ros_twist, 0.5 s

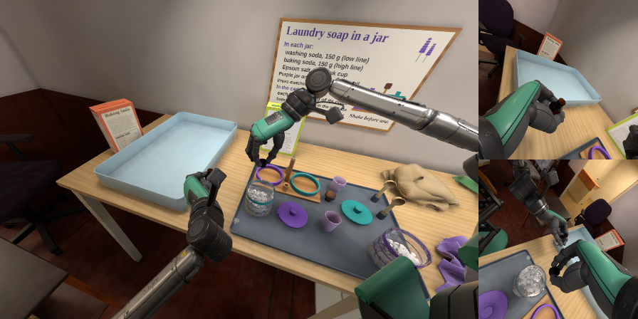R 431 -253 212, 1 0 -100, 21 98 0, 14, tips 15 30 124, 24 58 126, 6 59 126, -10 43 56, -22 42 51. L 475 -124 155, 62 -68 -39, -73 -68 1, 0, tips 15 -37 122, 17 -53 123, 6 -46 61, -10 -43 55, -22 -42 51. Base. Head -24 33. Camera 137 -37 505, 69 -34 -64, -40 -91 5

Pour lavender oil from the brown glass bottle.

right_twist: {linear: {x: -0.040, y: -0.180, z: 0.120}, angular: {x: 0.00, y: 0.01, z: -1.46}}
right_gripper: {position: 0.001}
right_thumb: {thumb_x: 0.000, thumb_y: 0.000, thumb_z: 0.000}
right_index: {index_x: 0.000, index_y: 0.000, index_z: 0.000}
right_middle: {middle_x: 0.000, middle_y: 0.000, middle_z: 0.000}
right_ring: {ring_x: 0.000, ring_y: 0.000, ring_z: 0.000}
right_little: {little_x: 0.000, little_y: 0.000, little_z: 0.000}
left_twist: {linear: {x: 0.000, y: -0.001, z: 0.049}, angular: {x: 0.00, y: 0.00, z: 0.00}}
left_gripper: {position: 0.000}
left_thumb: {thumb_x: 0.001, thumb_y: -0.004, thumb_z: -0.003}
left_index: {index_x: 0.002, index_y: 0.004, index_z: -0.003}
left_middle: {middle_x: 0.000, middle_y: 0.000, middle_z: 0.000}
left_ring: {ring_x: 0.000, ring_y: 0.000, ring_z: 0.000}
left_little: {little_x: 0.000, little_y: 0.000, little_z: 0.000}
cmd_vel: {linear: {x: 0.000, y: 0.000}, angular: {z: 0.000}}
head: {pan: 0.00, tilt: 0.00}
